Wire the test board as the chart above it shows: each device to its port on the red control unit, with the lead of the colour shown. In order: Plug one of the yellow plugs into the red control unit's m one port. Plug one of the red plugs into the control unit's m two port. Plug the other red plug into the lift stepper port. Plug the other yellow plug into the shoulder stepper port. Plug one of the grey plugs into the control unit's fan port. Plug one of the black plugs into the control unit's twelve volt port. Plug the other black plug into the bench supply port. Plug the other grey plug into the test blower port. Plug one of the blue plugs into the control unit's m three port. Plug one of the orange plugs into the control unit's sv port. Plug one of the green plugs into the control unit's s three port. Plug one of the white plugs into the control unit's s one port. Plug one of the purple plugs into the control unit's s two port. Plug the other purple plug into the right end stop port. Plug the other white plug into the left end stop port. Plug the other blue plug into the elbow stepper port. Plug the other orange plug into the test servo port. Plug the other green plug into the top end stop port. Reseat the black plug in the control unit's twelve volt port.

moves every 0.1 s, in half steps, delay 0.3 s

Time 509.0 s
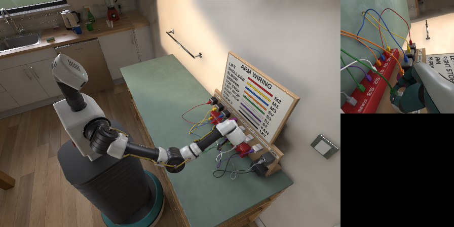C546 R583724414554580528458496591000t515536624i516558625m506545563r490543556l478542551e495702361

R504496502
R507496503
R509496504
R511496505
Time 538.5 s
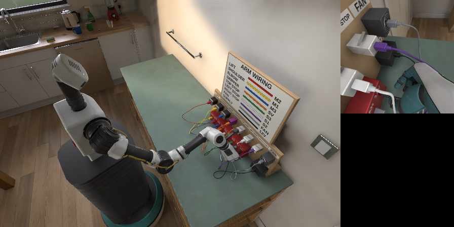C546 R586745392546574548536534413010t515529624i515565625m506543574r490541566l479539560e480721367

R475446477504504502500
R474442478504502500500
R472440479504502500500
R470432483
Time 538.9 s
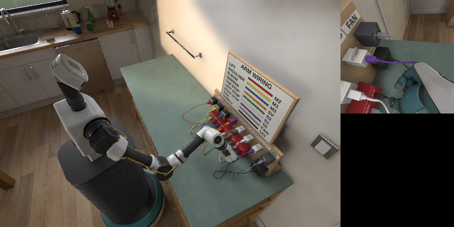C546 R581734387547572550533539414010t515529624i515565625m506543574r490541566l479539560e479722359

R469424487
R465418490499494497500
R456412492494488493500
R443408496488476488500
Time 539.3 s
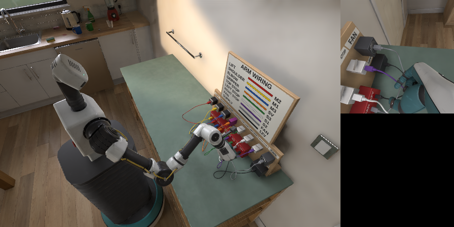C546 R575721383548571551532540414010t515529624i515565625m506543574r490541566l479539560e481719351

R432404497481464483500
R426404499475456483500
R426404501470452483500
R429408505468452484500
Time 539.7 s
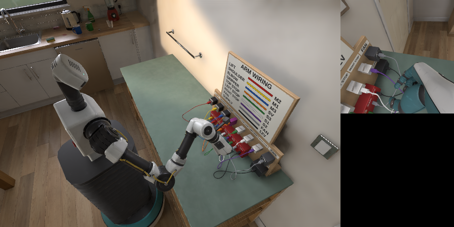C546 R563702382545572553551527419010t515529624i515565625m506543574r490541566l479539560e482715341

R437418506466456488500
R453438508473466491500
R470460509483478495500
R486478507
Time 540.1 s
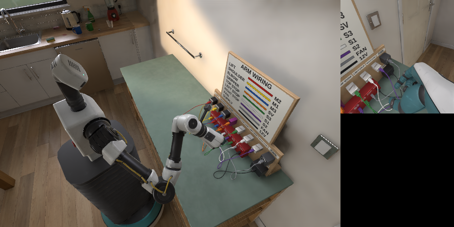C546 R550687382537579549574506433010t515529624i515565625m506543574r490541566l479539560e484702324

hold
hold
hold
hold
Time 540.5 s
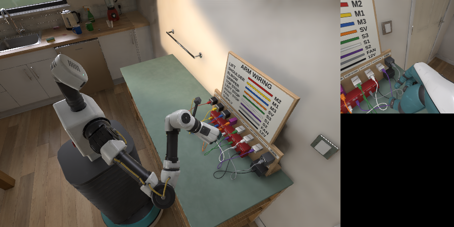C546 R546682383534582546580500440010t515529624i515565625m506543574r490541566l479539560e485695319

R498496506
hold
hold
hold
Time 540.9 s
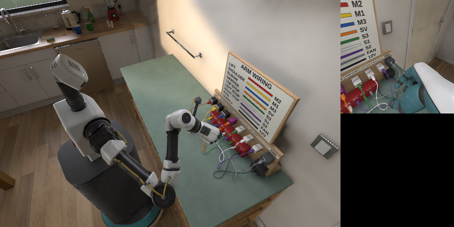C546 R546682383534582546580500440010t515529624i515565625m506543574r490541566l479539560e485695319

hold
hold
hold
hold
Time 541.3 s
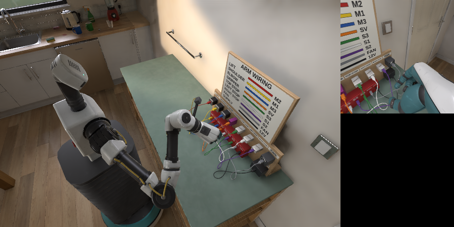C546 R546682383534582546580500440010t515529624i515565625m506543574r490541566l479539560e485695319

done
